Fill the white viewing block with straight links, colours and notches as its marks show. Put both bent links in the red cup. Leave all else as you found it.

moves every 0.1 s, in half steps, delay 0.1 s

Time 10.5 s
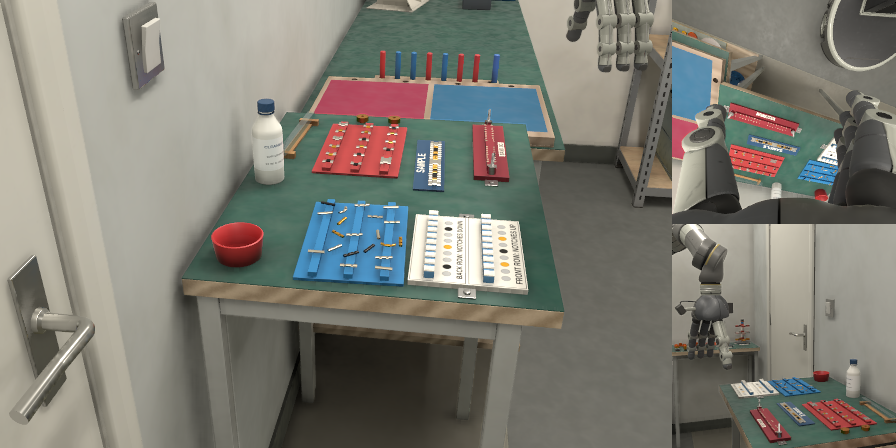C529 R611581544500600500514500401152t500408676i530590678m500590678r470590678e614484449

hold
B502500494
B507500481
R501500502 B512500468
B512500467
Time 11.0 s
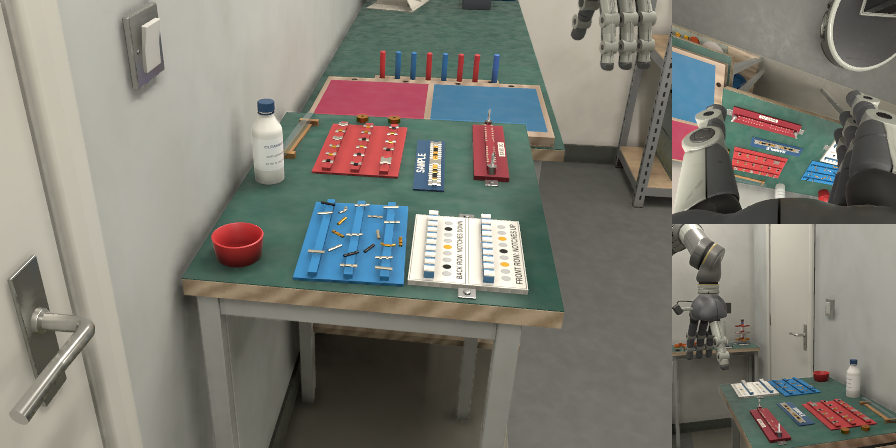C529 R615580548500600500509500400152t500408676i530590678m500590678r470590678e613484453

B507500480
R501498497 B507500494
B517500501
B532500501
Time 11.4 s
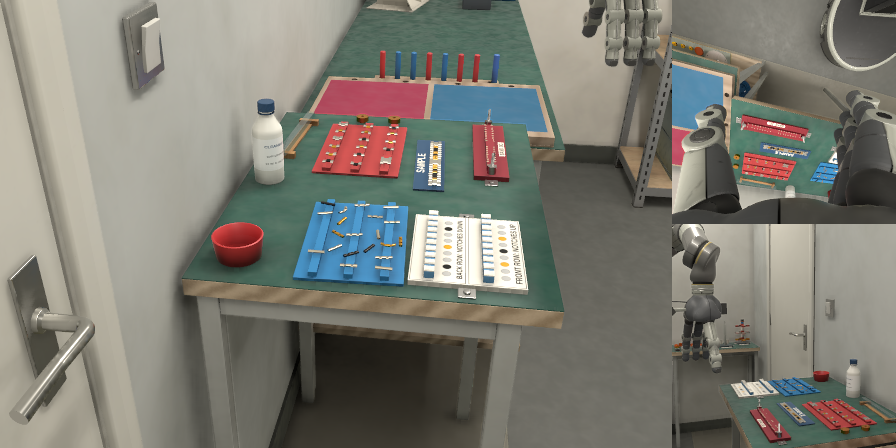C529 R616580550499600500505500400152t500408676i530590678m500590678r470590678e610484456

B545500500
B554500500
R500500500 B556500500
B554500500
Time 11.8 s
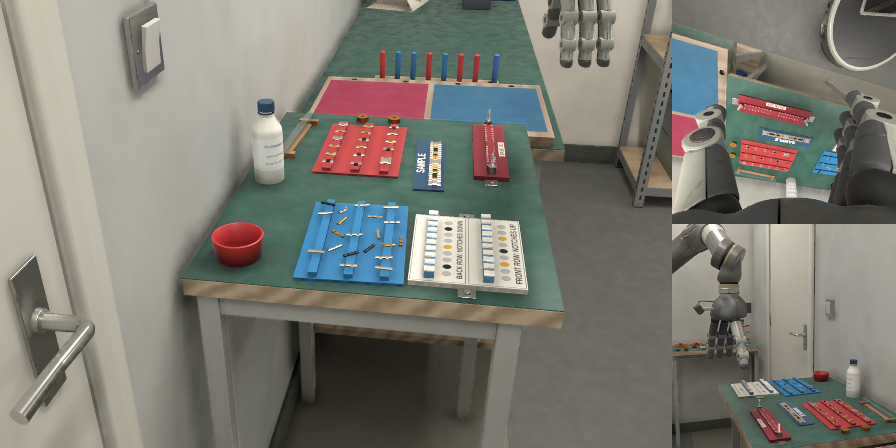C529 R593580549500600500505500400152t500408676i530590678m500590678r470590678e588484454

B547500500
B535500500
B521500500
hold
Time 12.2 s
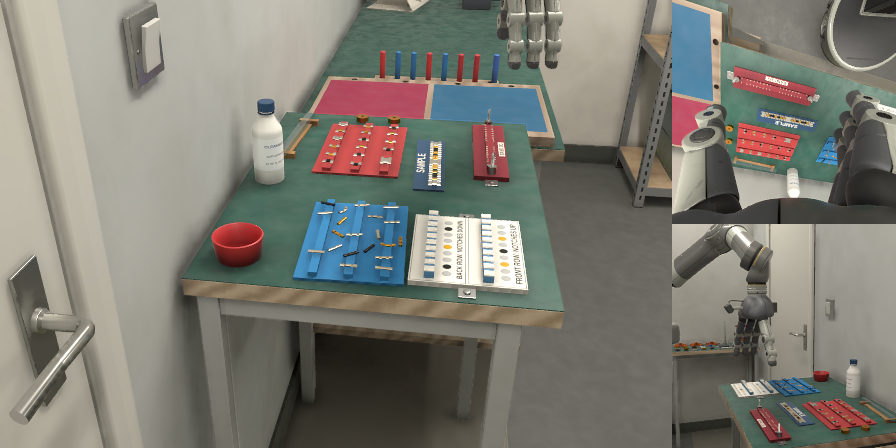C529 R576581548500600500505500400152t500408676i530590678m500590678r470590678e571484454

hold
hold
hold
hold
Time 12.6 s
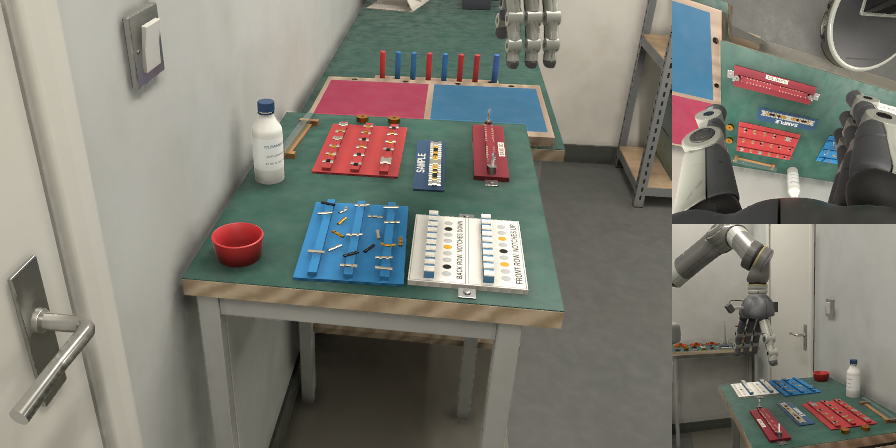C529 R577581548500600500505500400152t500408676i530590678m500590678r470590678e572484454

hold
hold
Ri500502499r500501499
Ri500509496r500509496
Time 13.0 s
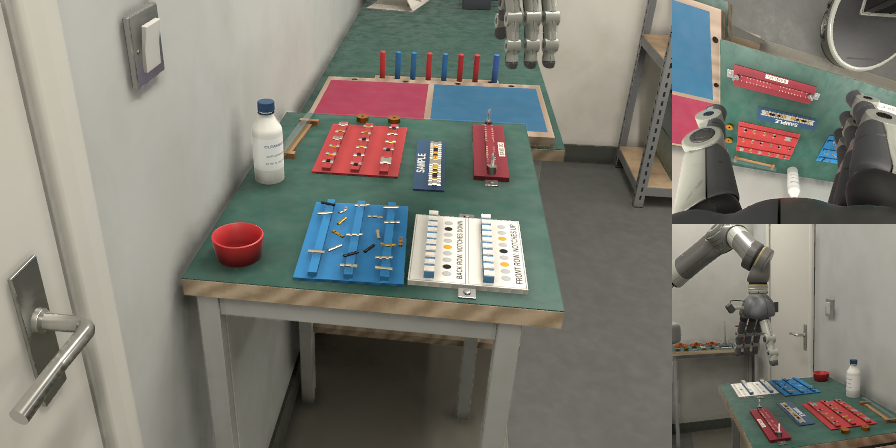C529 R577581548500600500505500400152t500408676i530590678m500590678r470590678e572484454

Ri500517491r500517491
Ri500523488r500527485
Ri500519488r500521487
Ri500516489r500516489
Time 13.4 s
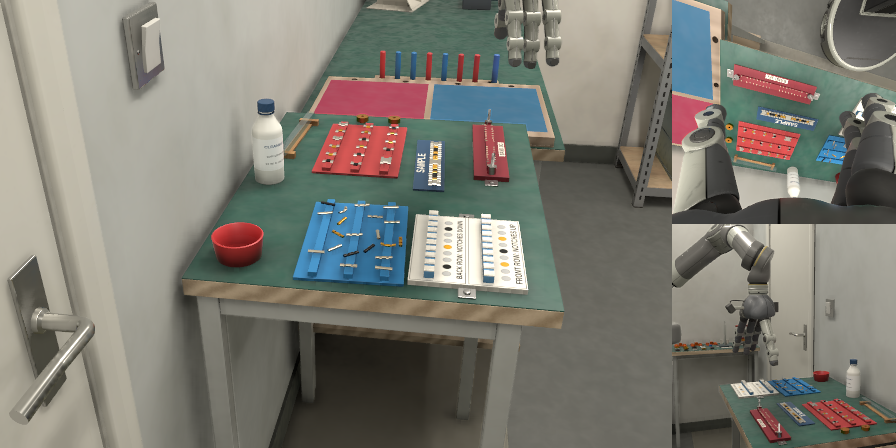C529 R577581548500600500505500400152t500407676i530615665m500590678r470615665e572484454

Ri500510491r500509492
Ri500511490
Ri500508493
R497500495t500507500i500505495m500494500
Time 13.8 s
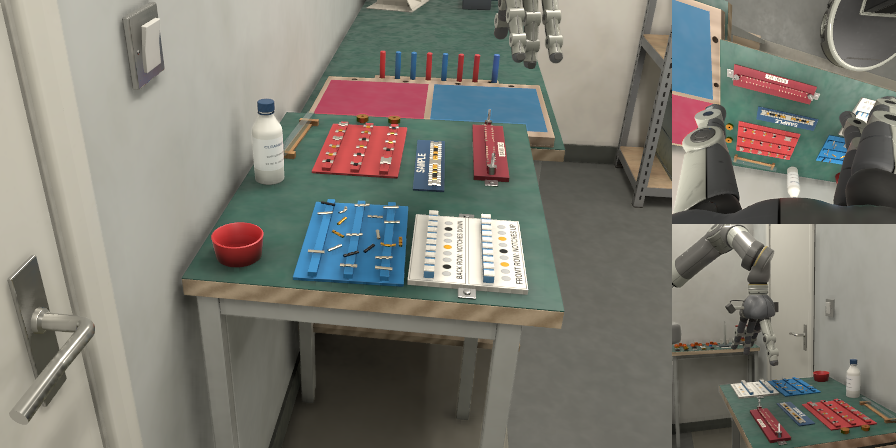C529 R577581548500600500505500400152t500407676i530621660m500590678r470624657e572484454

R489502481t500512500m500488500
R478504462500494500500t500511500m500489500
R464506438500482500500t500509499m500490499
R454506420500472500500t500508499m500490499
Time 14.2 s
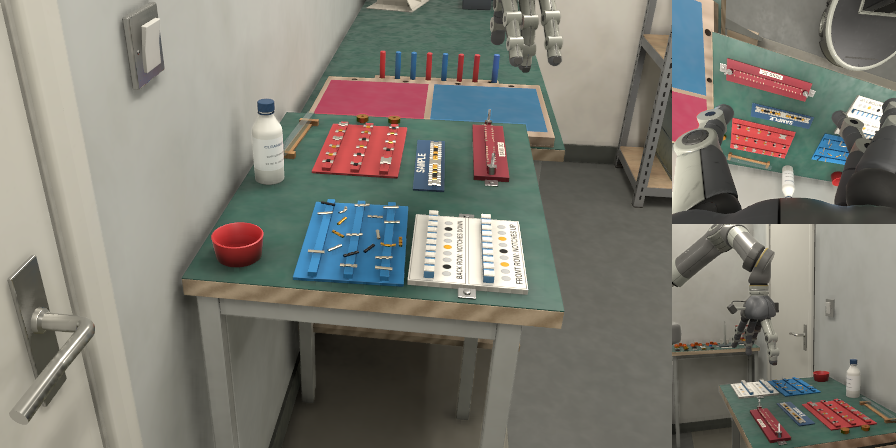C529 R572582540500600500512500401133t500420676i530624657m500577678r470624657e570481447

R446508407500466500500t500507500m500489500
R442510400499464498500t500507500m500488500
R441510398499464498500t500507500m500488500
R441510398500462500500t500507500m500488500
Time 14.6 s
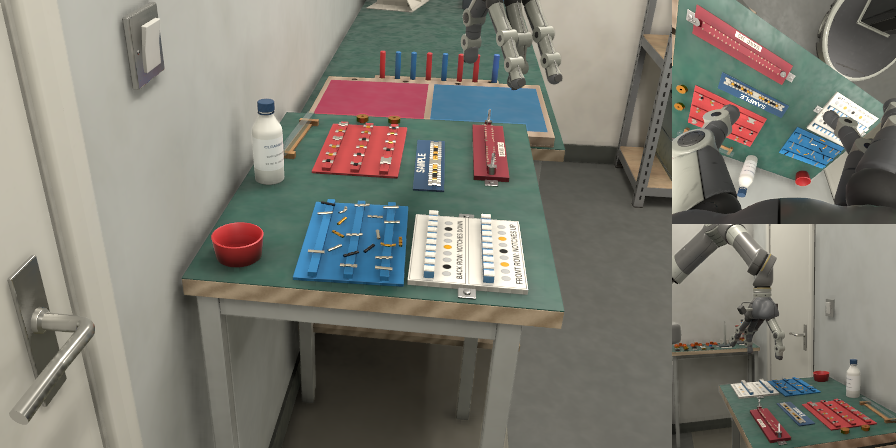C529 R559584519500600501538500407111t500428676i530624657m500562678r470624657e570473429

R443510399500462500500t500508499m500488500
R442510397497464499500t500508499m500488500e517474442
R439512399497464499500t500509500m500488500e517478446
R439512399499462498500t500509500m500488500e515482447
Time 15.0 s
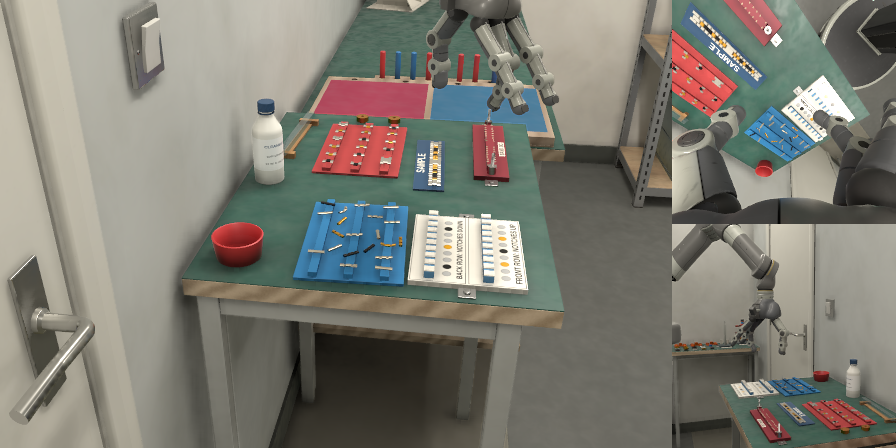C529 R546586496500600500563500422088t500437676i530624657m500548678r470624657e573467415

R441510398499462498500t500510500m500488500e515484447
R441510398498464501500t500510500m500488500
R441512398498464501500t500510500m500488500
R443510401498464501500t500512500m500488500
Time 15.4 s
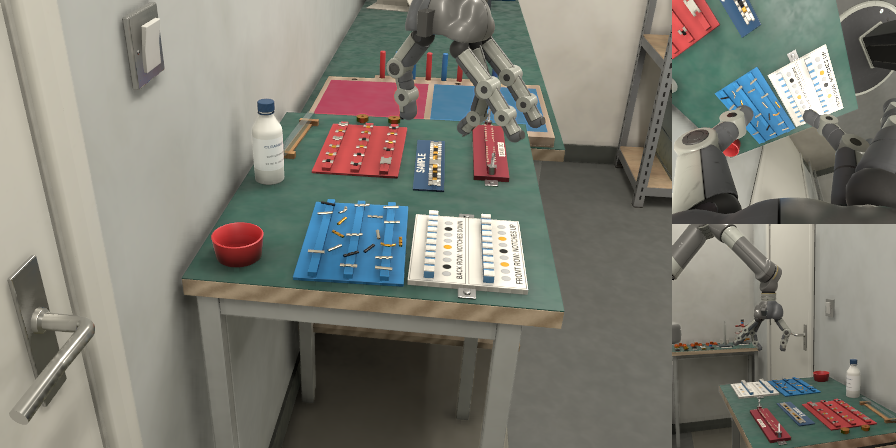C529 R533589474500600500582500443063t500448676i530624657m500534678r470624657e576464404

R448508410500468500500t500512500m500488500
R457508426500474500500t500512500m500488500
R469506446498482501500t500512500m500495500
R481504467498490501500t500512500m500495500
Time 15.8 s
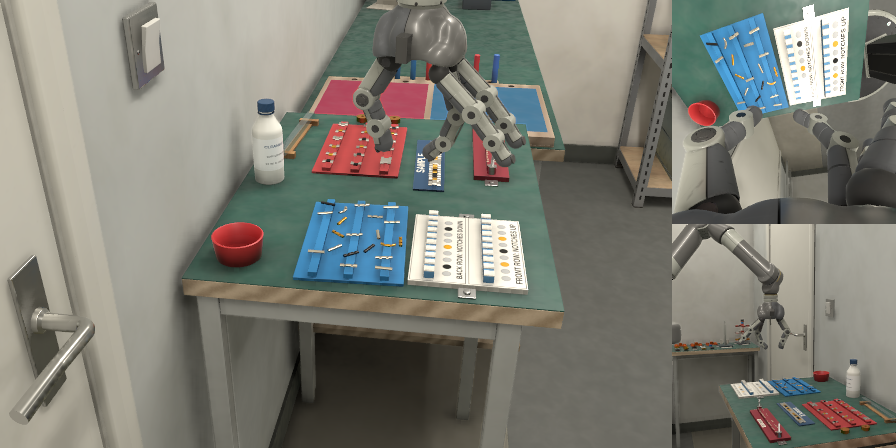C529 R523590457500600500592500461036t500461676i530624657m500521678r470624657e577464397

R492500486t500512500m500496500
Rt500512500
Rt500512500
Rt500502499i500500501m500495498
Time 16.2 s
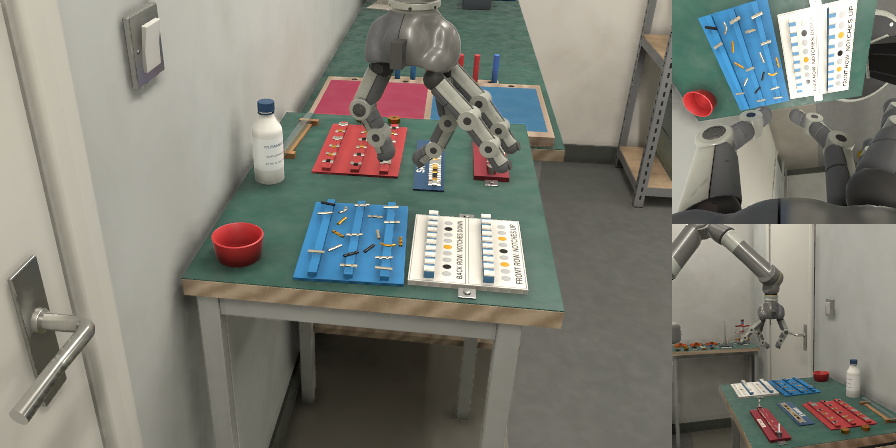C529 R522590455500600500593500462019t500475676i530624657m500517678r470624657e577464396

Rt500510496i500497503m500482493r500497503
R500506504500498500500t500505500i500500501m500498500r500501500
R499518514t500503501
R498532529500494500500t500501502r500501499
